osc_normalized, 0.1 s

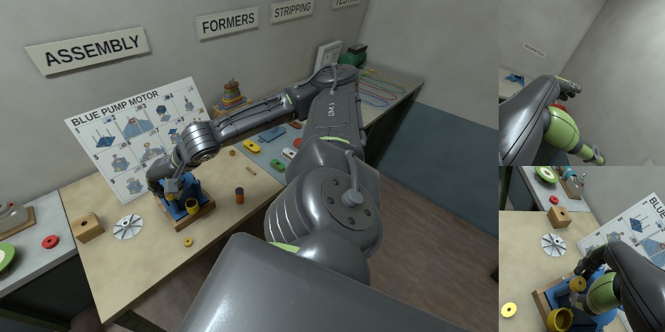R 399 -304 962, 6 0 -100, 98 20 6, 26, tips 15 26 124, 24 68 126, 6 67 125, -10 40 63, -21 39 57. L 432 335 1412, 95 -26 -16, -30 -91 -29, 96, tips 15 12 123, 21 -106 124, 4 -106 125, -13 -107 122, -28 -104 102. Base. Head -65 45. Camera 54 -74 1428, 30 -64 -71, -91 -43 0

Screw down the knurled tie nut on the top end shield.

[0.003, -0.001, 0.002, -0.003, 0.010, 0.186, 0.46, 0.000, 0.000, 0.000, 0.000, 0.000, 0.000, 0.000, 0.000, 0.000, 0.001, -0.001, 0.009, 0.000, 0.000, 0.000, 0.000, 0.000, 0.000, 0.000, 0.000, 0.000, -1.00, 0.000, 0.000, 0.000, 0.000, 0.000, 0.000, 0.000, 0.000, 0.000, 0.000, 0.000, 0.000, 0.000, 0.000, 0.000, 0.000, 0.000, 0.000, 0.000, 0.000]
